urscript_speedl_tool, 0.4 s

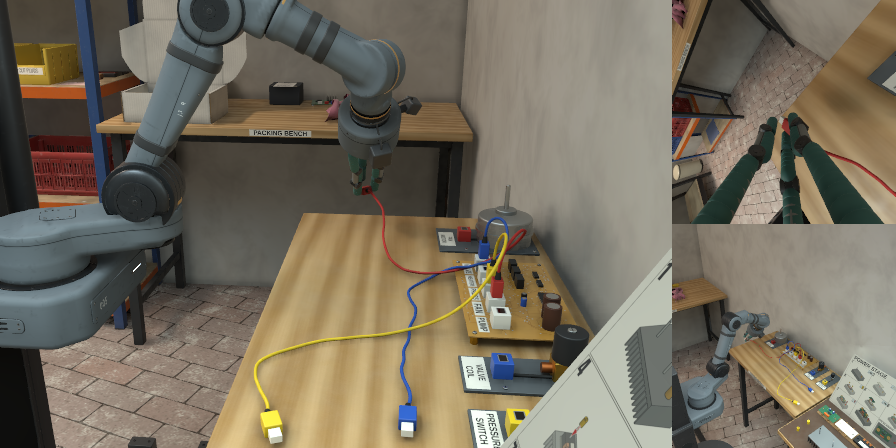R 55 327 1140, 0 76 65, 97 15 -18, 21. Base. Camera 406, 0 34 94, 100 -1 0

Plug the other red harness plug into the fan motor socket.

speedl(in_tool([0.022, 0.037, -0.083, -0.14, -0.42, -0.57]), a=5)
rq_move(231)
set_base([0.000, 0.000, 0.000])
